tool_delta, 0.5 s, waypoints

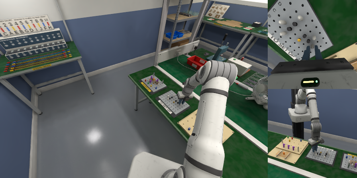R 404 750 563, 0 100 -1, 100 0 1, 16. Base. Camera 1551, 0 72 70, 100 0 0

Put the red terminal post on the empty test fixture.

R450509490499499500500 B499500500
